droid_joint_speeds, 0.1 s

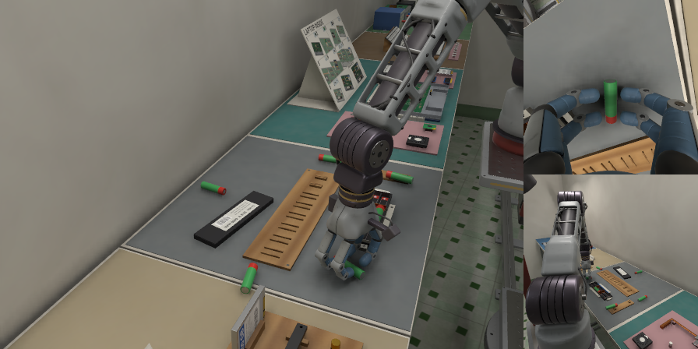R joints -61 51 89 0 41 -5, 588 545 11, 0 -1 -100, 41 91 -1, 26, tips 18 -21 131, 18 20 130, -18 20 130, -18 -20 130. Torso joints 408. Base. Camera 459 1222 583, 36 -80 -49, -91 -41 0

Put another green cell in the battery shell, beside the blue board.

[0.00, 0.02, 0.00, 0.00, -0.02, 0.00, 0.83, 0.000, -0.019, 0.013, 0.000, 0.049, 0.022, 0.000, 0.049, 0.022, 0.000, -0.049, 0.022, 0.000, 0.000, 0.000, 0.00]
